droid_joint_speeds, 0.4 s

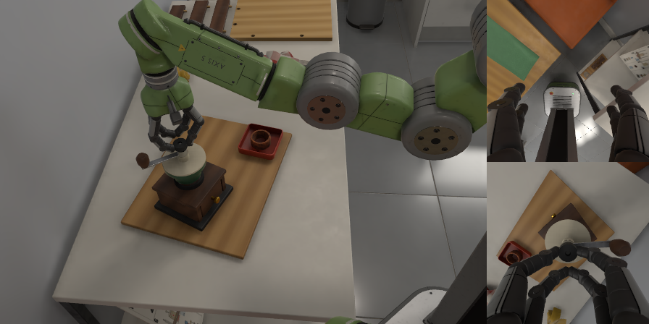R joints 50 24 65 25 118 150 83, 420 -610 203, 0 0 -100, 97 -26 0, 20, tips 19 -18 146, 18 19 146, -18 6 146, -18 -3 146. L joints -30 9 73 26 126 140 -113, 512 -57 147, 0 0 -100, 0 -100 0, 126, tips 18 74 147, 18 -74 147, -18 -74 147, -18 74 147. Torso joints 760. Base. Camera 644 -6 832, -35 -56 -76, -80 59 -7

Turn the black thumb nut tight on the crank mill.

[0.01, -0.08, 0.04, 0.09, -0.11, 0.12, 0.87, 0.96, 0.000, 0.000, 0.000, 0.000, 0.000, 0.000, 0.000, 0.000, 0.000, 0.000, 0.000, 0.000, 0.00, 0.00, 0.01, -0.01, 0.00, 0.00, 0.00, 0.00, 0.000, 0.000, 0.000, 0.000, 0.000, 0.000, 0.000, 0.000, 0.000, 0.000, 0.000, 0.000, -0.003, 0.000, 0.000, 0.000]
